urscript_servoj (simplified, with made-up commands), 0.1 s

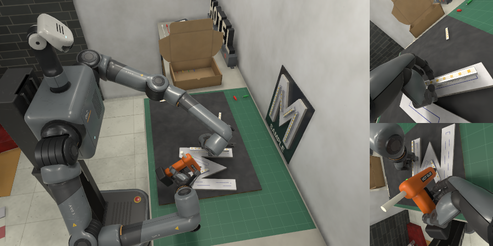R joints 6 37 -4 96 -90 95 -127, 423 -139 162, -53 83 -16, 53 18 -83, 39, tips 17 19 123, 27 85 125, 6 64 125, -14 67 121. L joints 78 5 -87 30 -113 104 -37, 582 49 42, 0 8 -100, 22 -97 -7, 3, tips 17 -31 108, 25 -55 110, 6 -45 65, -14 -42 58. Torso joints 700. Base. Camera 443 -714 1057, 3 68 -73, 100 -5 -1
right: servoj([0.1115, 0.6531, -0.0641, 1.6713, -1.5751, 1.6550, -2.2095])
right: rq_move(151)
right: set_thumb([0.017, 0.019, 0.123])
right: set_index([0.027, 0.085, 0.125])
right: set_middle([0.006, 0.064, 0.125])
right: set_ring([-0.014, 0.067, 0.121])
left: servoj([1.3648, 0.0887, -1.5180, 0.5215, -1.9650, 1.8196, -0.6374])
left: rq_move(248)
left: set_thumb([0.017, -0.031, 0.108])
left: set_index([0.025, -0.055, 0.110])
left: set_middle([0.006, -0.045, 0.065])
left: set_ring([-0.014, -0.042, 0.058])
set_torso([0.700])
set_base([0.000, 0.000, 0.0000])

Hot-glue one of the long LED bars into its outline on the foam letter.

right: servoj([0.1100, 0.6533, -0.0628, 1.6743, -1.5740, 1.6539, -2.2102])
right: rq_move(191)
right: set_thumb([0.017, 0.026, 0.122])
right: set_index([0.027, 0.080, 0.125])
right: set_middle([0.006, 0.058, 0.123])
right: set_ring([-0.015, 0.067, 0.121])
left: servoj([1.3485, 0.0963, -1.5172, 0.5321, -1.9626, 1.8059, -0.6109])
left: rq_move(255)
left: set_thumb([0.018, -0.035, 0.106])
left: set_index([0.025, -0.051, 0.107])
left: set_ring([-0.013, -0.042, 0.057])
set_base([0.000, 0.000, -0.0003])
